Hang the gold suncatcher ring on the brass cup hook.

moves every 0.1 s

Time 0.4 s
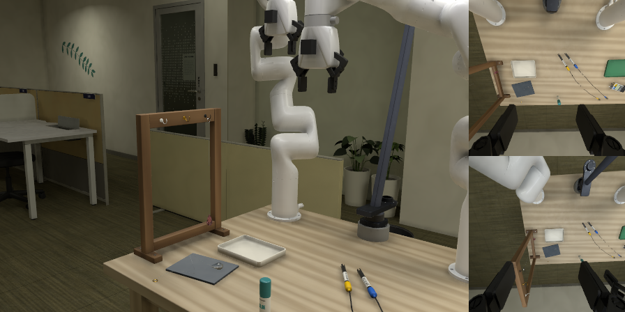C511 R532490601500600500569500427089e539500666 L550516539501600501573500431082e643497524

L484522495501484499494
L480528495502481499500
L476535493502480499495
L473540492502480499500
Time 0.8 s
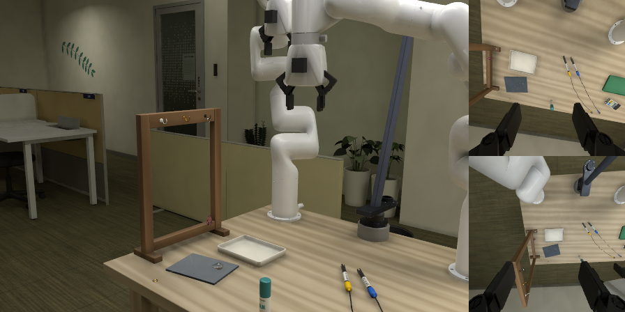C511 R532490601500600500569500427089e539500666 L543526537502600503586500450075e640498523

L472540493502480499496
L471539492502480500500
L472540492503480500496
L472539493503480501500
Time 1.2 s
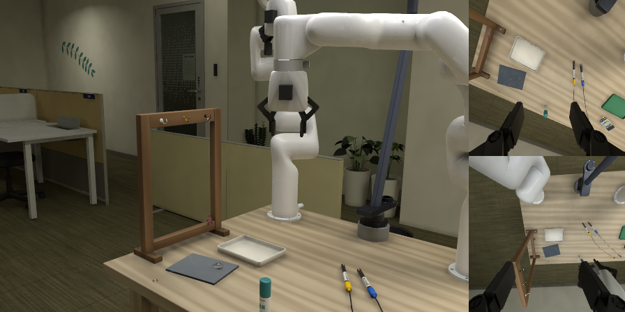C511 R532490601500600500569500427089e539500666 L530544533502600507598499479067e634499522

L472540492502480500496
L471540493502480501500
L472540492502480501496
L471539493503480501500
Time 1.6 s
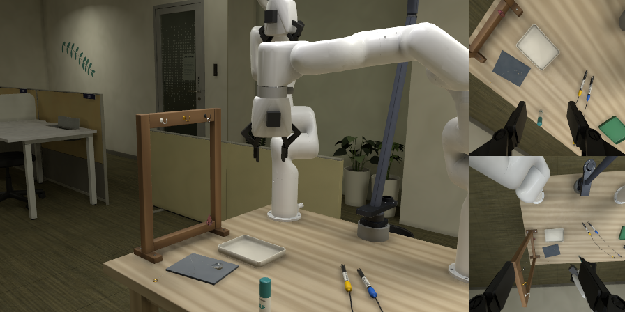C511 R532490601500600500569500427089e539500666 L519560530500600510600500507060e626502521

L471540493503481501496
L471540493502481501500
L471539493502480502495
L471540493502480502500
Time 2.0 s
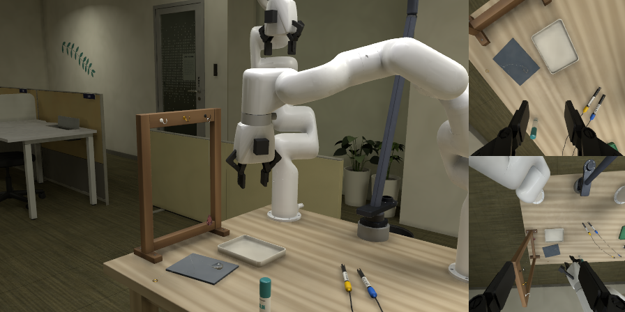C511 R532490601500600500569500427089e539500666 L507576528496599513594499533052e617507520

L472540493502480502495
L474542495502480502500
L475542497502480502496
L477543498502480502500e482516505
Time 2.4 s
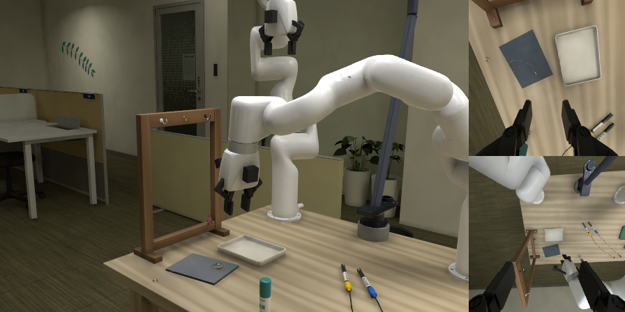C511 R532490601500600500569500427089e539500666 L497593525492599514581499558045e609514520

L479544498501480503500
L482542500501480503500
L486540501501481503500
L489533502501483503500
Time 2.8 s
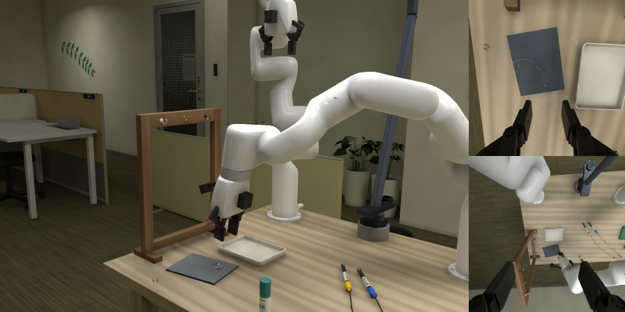C511 R532490601500600500569500427089e539500666 L491610525485598512563500578045e602520522

L492527504501486502500
L494521504501491502500
L496517501
L497510501
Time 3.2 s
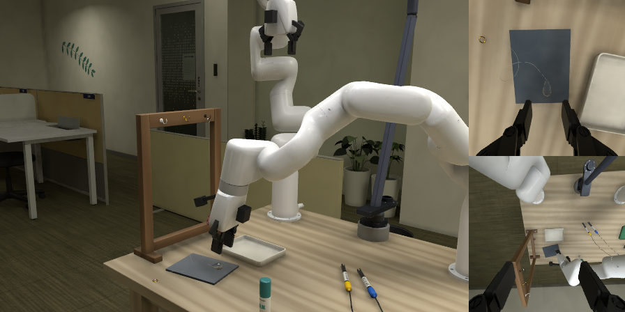C511 R532490601500600500569500427089e539500666 L488618526482598511554500584045e599523523

hold
hold
hold
hold
L499508500499500499493
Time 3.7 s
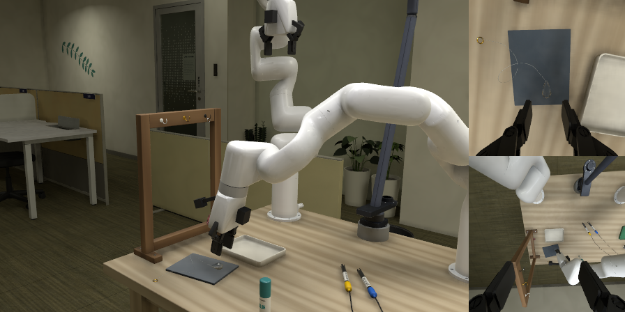C511 R532490601500600500569500427089e539500666 L488618526482598512554500584045e599524523

L498516500
L498525501
L497525501
L496521502
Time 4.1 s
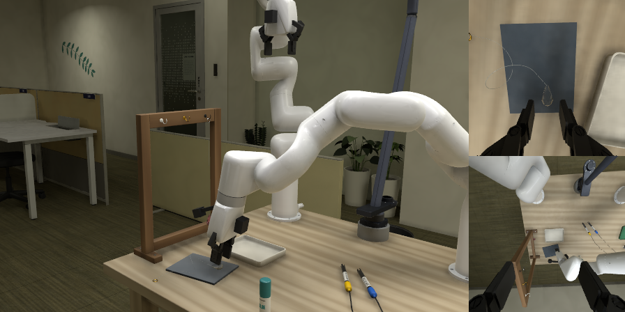C511 R532490601500600500569500427089e539500666 L487625526483598511554500584038e596528524

L497516502
L498509501
hold
hold
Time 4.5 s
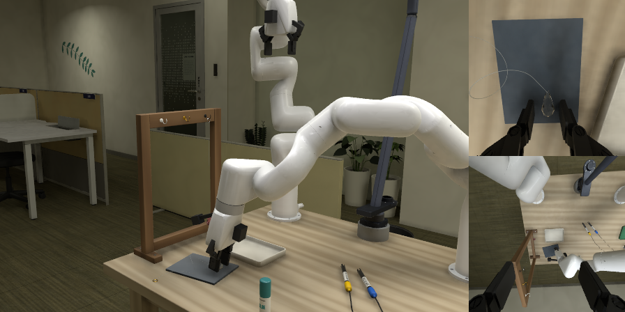C511 R532490601500600500569500427089e539500666 L486631527483598511554500584038e594530524

L501501500500500500477
hold
hold
hold
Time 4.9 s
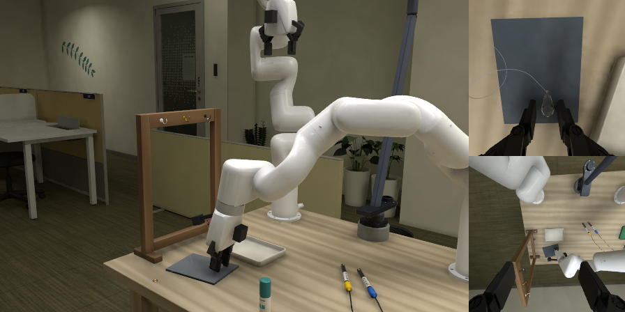C511 R532490601500600500569500427089e539500666 L487631527483598511554500584029e594530524

hold
hold
hold
hold
L500500500500500500495
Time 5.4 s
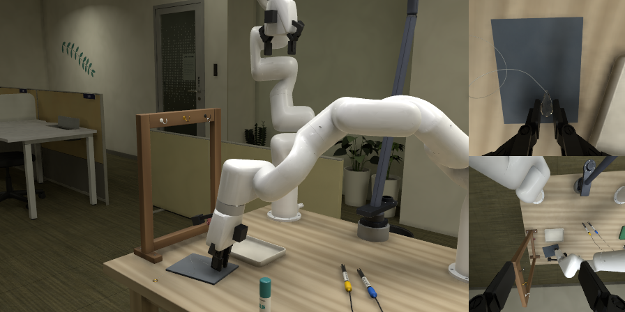C511 R532490601500600500569500427089e539500666 L487631527483598511554500584019e594530524

hold
hold
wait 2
L500492500501501501500
R500500500500500500496 L500484500502501502500
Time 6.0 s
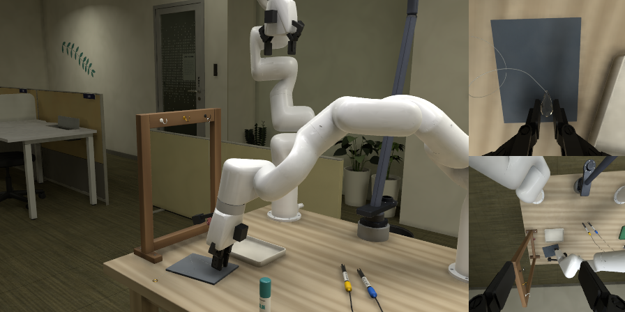C511 R532490601500600500569500427089e539500666 L487629527482598511555500584018e595530524

R500501498501502499500 L500472499502502504500
R500503494502505497493 L503466498503503504500
R499505490504508495500 L508457497503503504500
R498506487505511494496 L512449496503503504500e526470496
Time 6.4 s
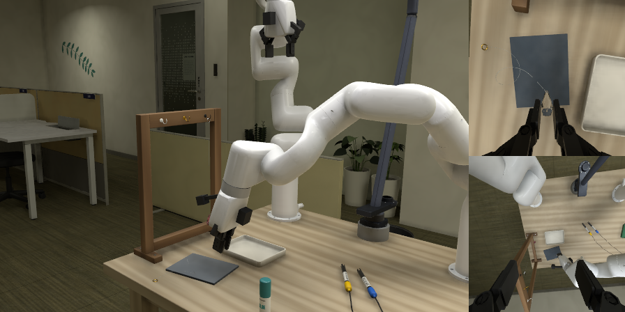C511 R532492599505600504563500422081e539499664 L489615526477596516557500582018e600522521

R498507484505512493500 L519447497503504504500e532467497
R498508482505512493496 L525450494503504504500e536468496
R498509481505512492500 L532455492504503503500
R498510480505512492496 L536457492504503503500
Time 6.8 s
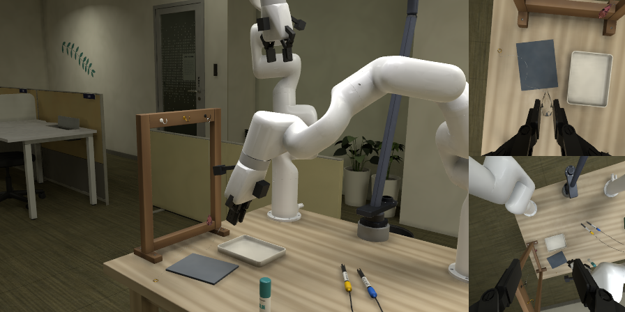C511 R531494593514599508551500414075e540498658 L497597524472594520561501579018e615509520

R498510479504512492500 L539459491504503503500
R498509480503511492496 L542463492503504504500
R497510480503512492500 L544464491503504504500
R498510480503511492496 L544465491504504503500
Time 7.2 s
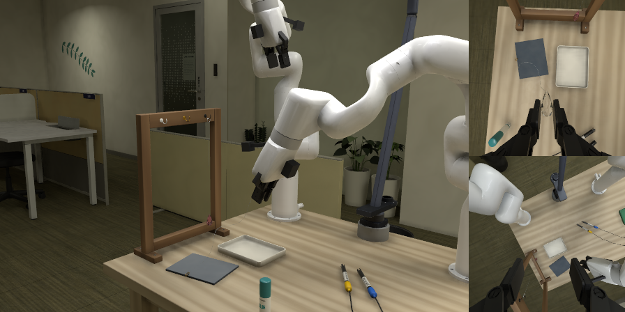C511 R530499583528596510534500406067e540496653 L516579520467591527565501576018e635499519

R498510480503512492500 L543465490504503502500
R498509481502512491496 L543464490504503503500
R497509481502512491500 L543463490504504503500
R498510480502511491496 L542463491504504503500
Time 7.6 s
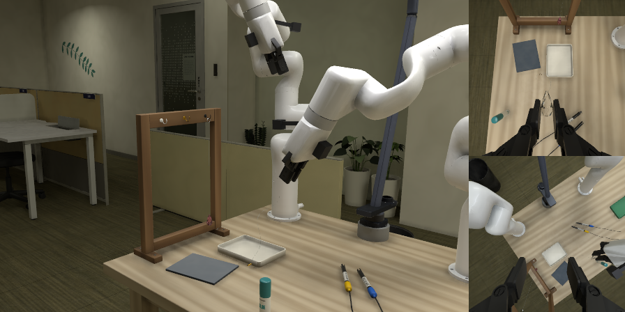C511 R529503576540591508518501402060e539496649 L533565516464587533568501573018e655496521

R498510480501512491500 L539460492504504503500
R498510480500512491496 L536456492504503503500
R497510480500512491500 L530451493504503503500
R498510480500512491496 L524449494504504502500
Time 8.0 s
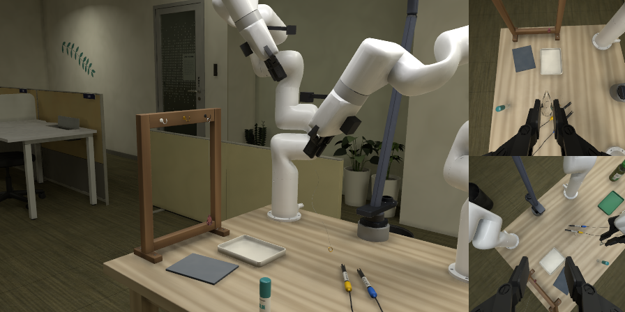C511 R528507567552585502502500400053e539496647 L546548514461584538571501570018e671497524

R497510481500512491500 L517446495504504502500
R497509481499512491496 L512444495504504503500
R498510480499512491500 L506443497505504503500
R498509481498512491496 L502442498505504503500
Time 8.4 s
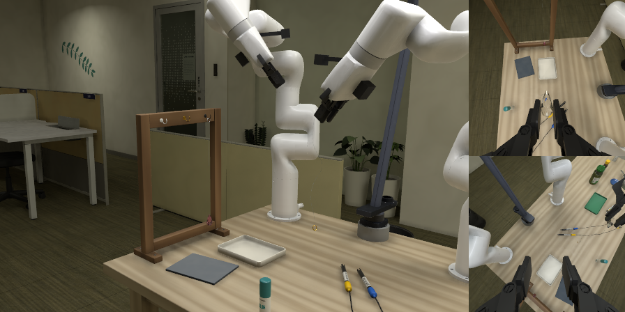C511 R527511560562578492486501401046e539496647 L551525512459579545575501567018e674497524

R497510482498512491500 L500444499504504503500
R497510481497512492496 L499443499504504503500
R498510481497512492500 L499443499504503503500
R498509481497512492496 L498443500505503503500
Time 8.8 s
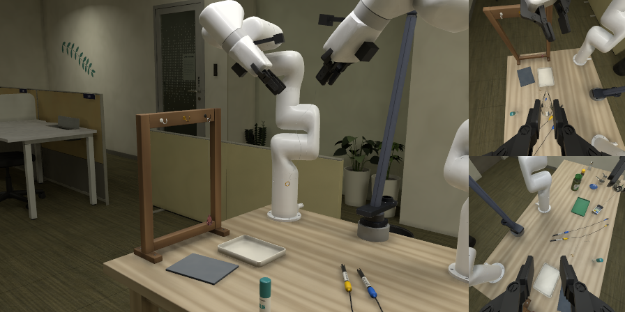C511 R526515552568570479470500405039e539496649 L551503512458575551578501563018e667496521

R498509481497512492500 L499442499505504503500
R498509481496512492496 L499445499505504503500
R498510481496512492500 L499450499505504503500
R498510482495513492500 L498455499505503503500
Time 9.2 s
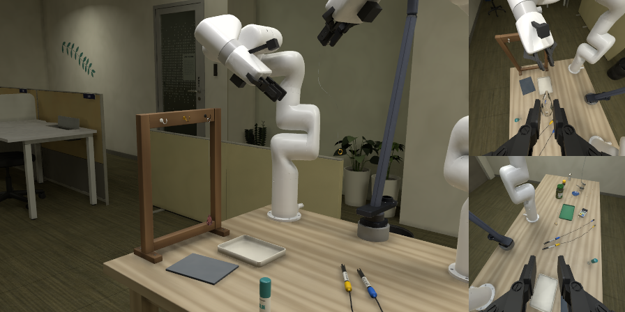C511 R525519544571561465455501411033e540496651 L551481512457570557580501560018e656496517

R498509483495513492500 L498464499505504503500
R498508485495512493500 L498471500505504503500
R499507488495512493500 L499478499504503502500
R499505490494512493500 L499484500503502501500
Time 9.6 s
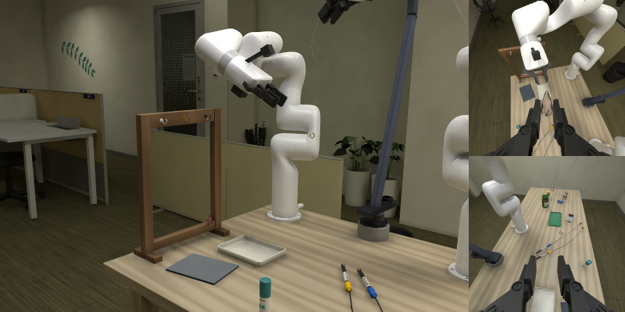C511 R524522539569551449441501419033e542497656 L550470512457565562583500556018e645497513

R499503493495510494500 L499492500502501501500
R500503495496507496500
R500500497
hold
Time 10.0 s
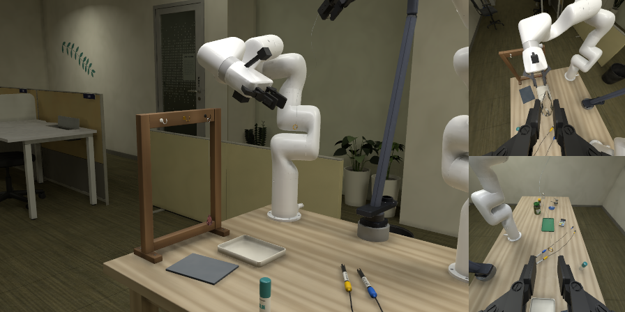C511 R524523537567545441434500425033e543498660 L550469512457564564583500556018e643498512

R501500500
R500500500500501500500
hold
hold
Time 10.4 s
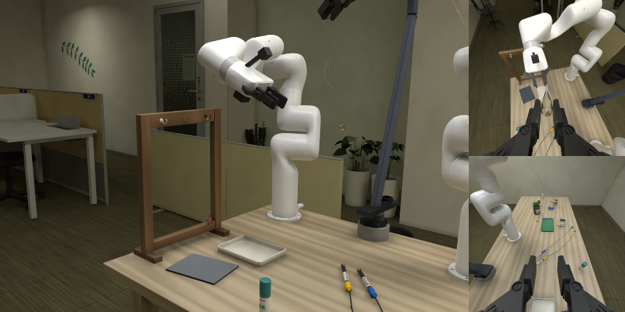C511 R524523537567545441434500425033e544498661 L550469512457564564583500556018e643498512

hold
hold
hold
hold
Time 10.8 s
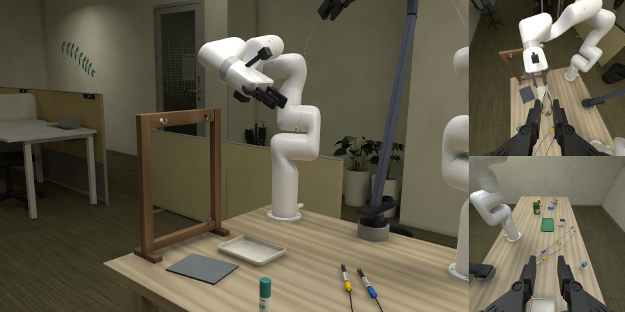C511 R524523537567545441434500425033e544498661 L550469512457564564583500556018e643498512

hold
hold
hold
hold
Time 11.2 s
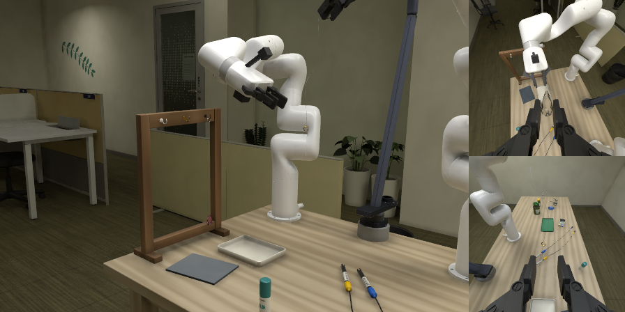C511 R524523537567545441434500425033e544498661 L550469512457564564583500556018e643498512

hold
hold
hold
hold
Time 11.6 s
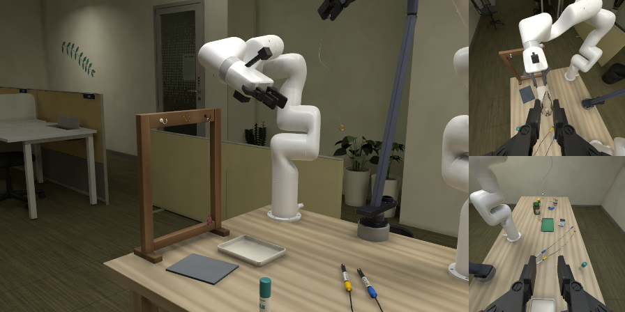C511 R524523536567545441434500425033e544498661 L550469512457564564583500556018e643498512

hold
hold
hold
hold
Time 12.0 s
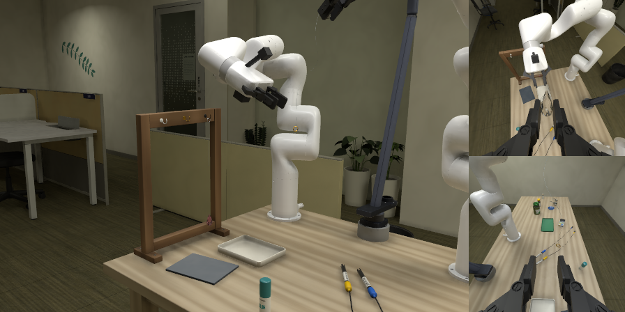C511 R524523536567545441434500425033e544498661 L550469512457564564583500556018e643498512

hold
hold
hold
hold
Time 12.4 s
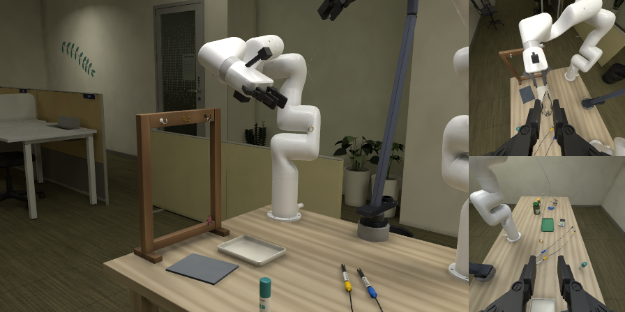C511 R524523537567545441434500425033e544498661 L550469512457564564583500556018e643498512

hold
hold
hold
hold
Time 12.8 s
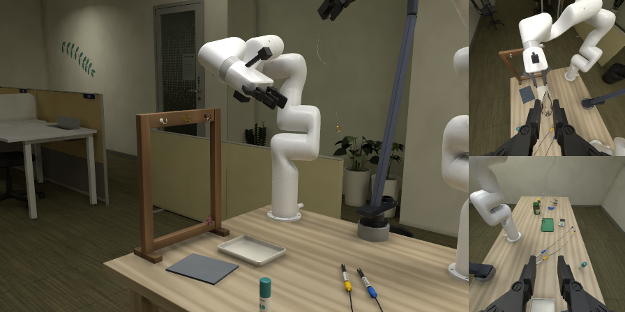C511 R524523537567545441434500425033e544498661 L550469512457564564583500556018e643498512

hold
hold
hold
hold
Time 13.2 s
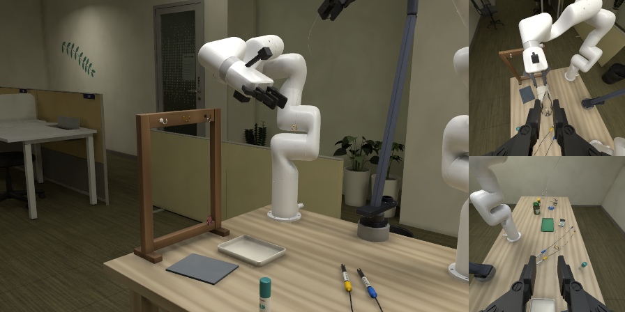C511 R524523537567545441434500425033e544498661 L550469512457564564583500556018e643498512

hold
hold
hold
hold
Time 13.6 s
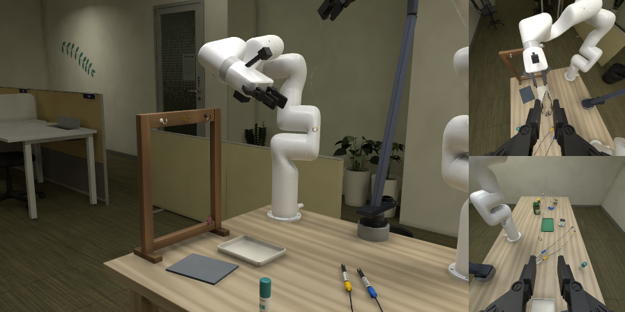C511 R524523537567545441434500425033e544498661 L550469512457564564583500556018e643498512

hold
hold
hold
hold
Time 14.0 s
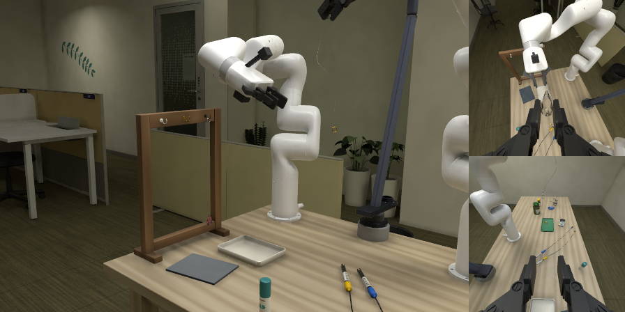C511 R524523537567545441434500425033e544498661 L550469512457564564583500556018e643498512

hold
hold
hold
hold
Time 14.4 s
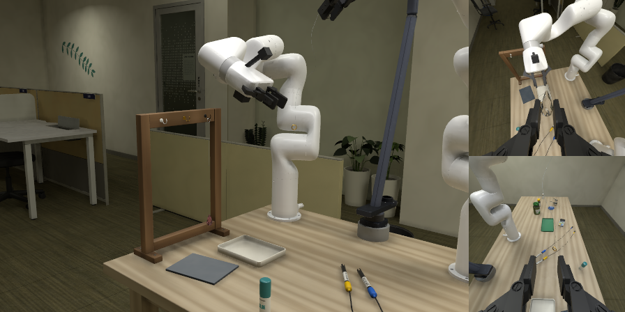C511 R524523537567545441434500425033e544498661 L550469512457564564583500556018e643498512

hold
hold
hold
hold
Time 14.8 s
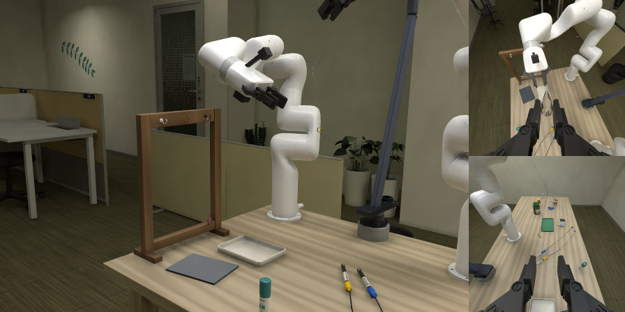C511 R524523537567545441434500425033e544498661 L550469512457564564583500556018e643498512

hold
hold
hold
hold
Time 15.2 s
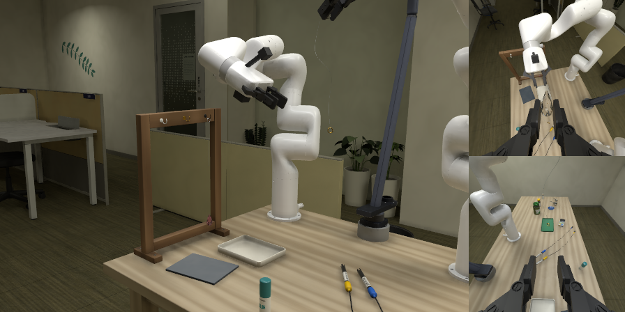C511 R524523537567545441434500425033e544498661 L550469512457564564583500556018e643498512

hold
hold
hold
hold
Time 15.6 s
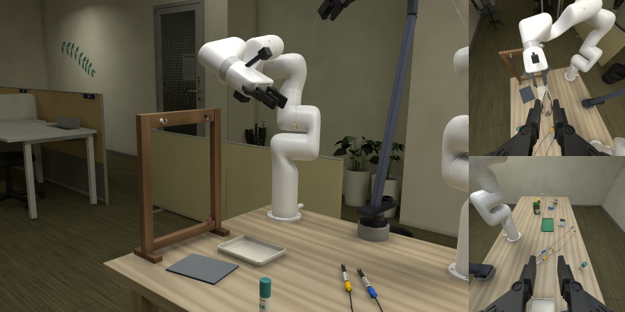C511 R524523537567545441434500425033e544498661 L550469512457564564583500556018e643498512

hold
hold
hold
hold
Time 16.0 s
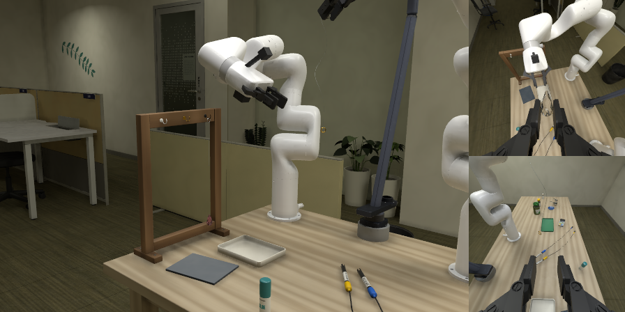C511 R524523537567545441434500425033e544498661 L550469512457564564583500556018e643498512

hold
hold
hold
hold
